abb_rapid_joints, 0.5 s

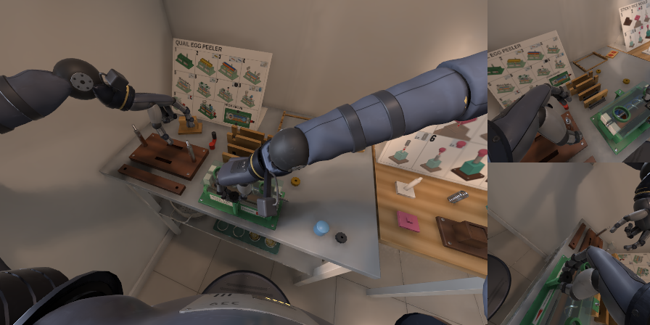R joints 113 20 -118 127 73 -29 36, 340 57 116, 0 0 -100, 16 99 0, 19, tips 15 29 125, 24 63 126, 6 64 125, -11 43 56, -22 42 50. L joints 104 75 -102 114 108 -48 17, 483 229 193, -17 -39 -91, -91 42 0, 64, tips 15 -7 124, 24 -86 125, 7 -86 126, -10 -40 66, -22 -39 59. Torso joints 688. Base. Head 6 52. Camera 124 10 542, 61 7 -79, 11 -99 0
T_ROB_R: MoveAbsJ [113.2,20.3,-117.7,127.1,73.4,-29.0,36.1], vmax, fine, tool0;
T_ROB_R: g_MoveTo 18.8;
T_ROB_R: Set_thumb [14.5,29.3,124.7];
T_ROB_R: Set_index [24.0,62.7,125.9];
T_ROB_R: Set_middle [6.4,63.5,124.9];
T_ROB_R: Set_ring [-10.5,42.5,55.9];
T_ROB_R: Set_little [-22.1,42.2,50.4];
T_ROB_L: MoveAbsJ [104.1,74.7,-101.7,113.9,108.1,-48.2,17.3], vmax, fine, tool0;
T_ROB_L: g_MoveTo 64.3;
T_ROB_L: Set_thumb [15.3,-6.9,124.5];
T_ROB_L: Set_index [23.5,-86.2,125.4];
T_ROB_L: Set_middle [6.5,-86.4,125.5];
T_ROB_L: Set_ring [-9.8,-40.3,65.7];
T_ROB_L: Set_little [-21.7,-39.1,59.3];
Set_torso [687.9];
Set_base [0.0,0.0,0.0];
Set_head [6.3,52.3];

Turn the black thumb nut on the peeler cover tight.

T_ROB_R: MoveAbsJ [104.3,12.0,-106.5,133.9,52.2,-73.0,98.9], vmax, fine, tool0;
T_ROB_R: g_MoveTo 3.8;
T_ROB_R: Set_thumb [18.2,45.5,120.3];
T_ROB_R: Set_index [22.1,53.0,123.0];
T_ROB_R: Set_middle [6.1,57.7,122.8];
T_ROB_R: Set_ring [-10.8,42.8,55.7];
T_ROB_R: Set_little [-21.6,41.8,51.2];
T_ROB_L: MoveAbsJ [104.0,74.7,-101.8,113.9,108.1,-48.1,17.2], vmax, fine, tool0;
T_ROB_L: g_MoveTo 64.6;
T_ROB_L: Set_thumb [14.5,-7.1,124.5];
T_ROB_L: Set_index [23.5,-86.4,125.7];
T_ROB_L: Set_middle [6.6,-86.9,125.6];
T_ROB_L: Set_ring [-9.9,-41.1,65.0];
T_ROB_L: Set_little [-21.3,-39.5,59.0];
